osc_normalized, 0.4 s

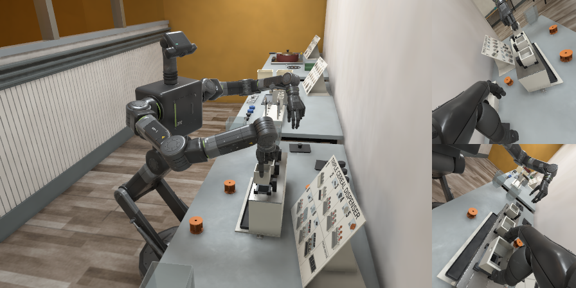R 533 -95 246, -1 -1 -100, -36 93 0, 63, tips 15 8 124, 23 86 126, 7 86 125, -10 43 56, -22 41 51. L 439 404 252, 0 -2 -100, -64 77 -1, 79, tips 15 0 124, 23 -94 126, 6 -94 126, -9 -40 67, -22 -39 60. Base. Camera 1033 -1081 831, -54 74 -40, 82 57 -4

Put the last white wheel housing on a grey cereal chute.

[0.004, 0.017, -0.085, 0.007, 0.008, -0.014, -0.01, 0.000, 0.000, 0.000, 0.000, 0.000, 0.000, 0.000, 0.000, 0.000, 0.000, 0.000, 0.000, 0.000, 0.000, 0.000, 0.000, -0.004, 0.002, 0.000, 0.000, 0.000, -0.66, 0.000, 0.000, 0.000, 0.000, 0.000, 0.000, 0.000, 0.000, 0.000, 0.000, 0.000, 0.000, 0.000, 0.000, 0.000, 0.000, 0.000, 0.000]
